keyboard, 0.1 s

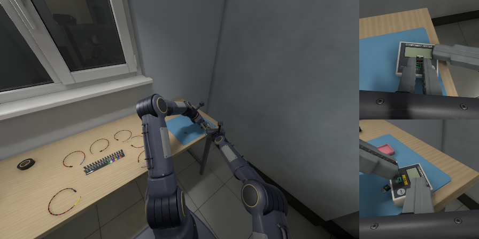R 226 586 635, -3 32 95, 100 0 3, 0. L 183 564 658, 67 71 20, 29 -1 -96, 9. Camera 619, 0 63 78, 100 0 0

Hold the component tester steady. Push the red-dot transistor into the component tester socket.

L> f2 x9
